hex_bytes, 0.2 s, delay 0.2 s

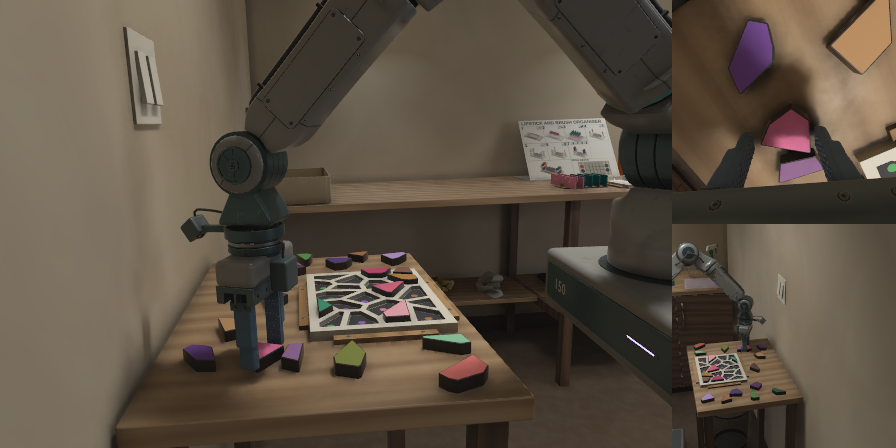R -98 264 571, 1 100 0, 32 0 95, 58. Base. Camera 288, -1 20 98, 100 3 0

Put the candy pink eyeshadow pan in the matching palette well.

8018018008147ED7FAA53800800800
